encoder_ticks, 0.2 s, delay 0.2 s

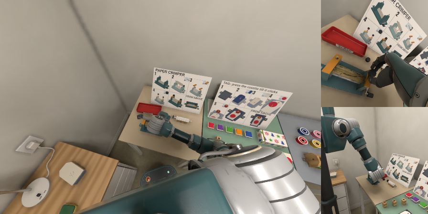R joints 8 26 -46 115 -14 -98 84, 414 -114 107, 0 0 -100, 78 -63 0, 23, tips 15 28 125, 24 65 126, 6 66 126, -10 40 66, -21 39 60. Torso joints 871. Base. Head -17 57. Camera 119 -23 779, 52 -16 -84, -29 -96 0
2134,2345,1529,3354,1892,934,3004,23,15,28,125,24,65,126,6,66,126,-10,40,66,-21,39,60,871,0,0,2048,1857,2700

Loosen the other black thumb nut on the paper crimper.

2160,2519,1474,3405,2049,1214,2781,6,16,44,120,23,59,124,6,57,123,-10,41,63,-21,39,57,872,0,0,2048,1857,2700
